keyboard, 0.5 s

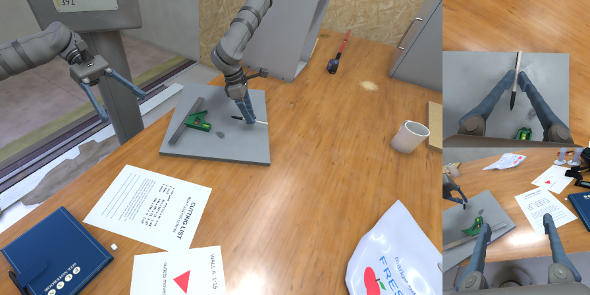R -265 422 556, 71 53 -46, -55 0 -84, 124. L 139 534 659, 43 90 -11, -24 0 -97, 8. Camera 600, 4 73 69, 100 -5 0

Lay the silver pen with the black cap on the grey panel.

L> a1 f21 w4 x1
